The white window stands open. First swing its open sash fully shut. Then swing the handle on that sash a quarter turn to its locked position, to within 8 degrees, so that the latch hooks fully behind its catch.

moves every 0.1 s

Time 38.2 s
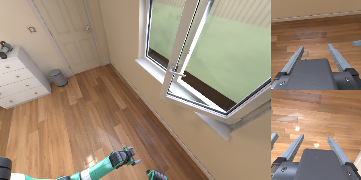C548 R525714255500600500554500416080e508609215 L502713292540588526554500416080e430635245

hold
B501502498
B502507493
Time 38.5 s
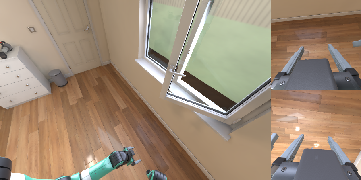C548 R526714255500600500554500416080e508609215 L502713292540588526554500416080e430635246

B504514487
B507522480
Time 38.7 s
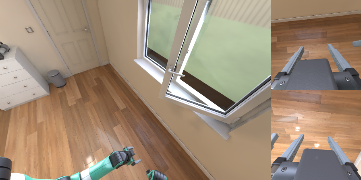C548 R525714255500600500553500415080e508609216 L502713292541588526553500415080e429635246

B509529473
B512536466
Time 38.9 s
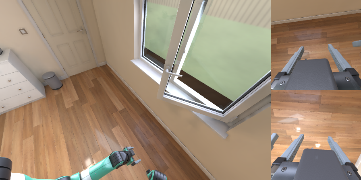C548 R523716254500600500551500414080e505612215 L501715291541588525551500414080e427638247

B514543459
B516548454
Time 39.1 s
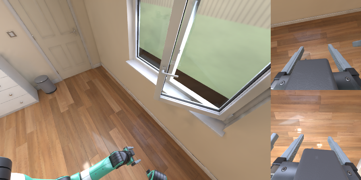C548 R526715253500600500554500416080e508611214 L502714290541588526553500415080e430637244

B518553449
B520558445
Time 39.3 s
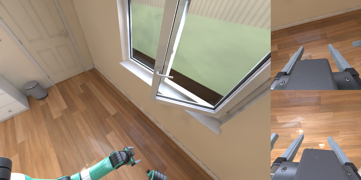C548 R526713255500600500553500415080e508609216 L503712292541588526553500415080e430635247

B522562441
B523565437
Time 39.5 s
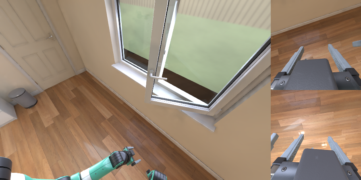C547 R525714257500600500552500414080e507610218 L502713295541588525552500414080e429636250

B524568435
B525570433
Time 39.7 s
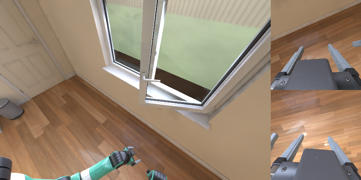C549 R525716256500600500552500414080e507612217 L503715293541588525552500414080e429638249

B525571432
B526571431
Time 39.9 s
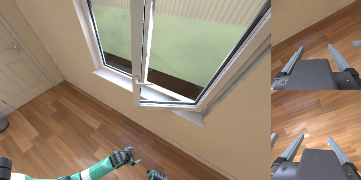C547 R526714256500600500552500415080e508609217 L503713293541588525552500415080e430635249

B525571432
B525570433
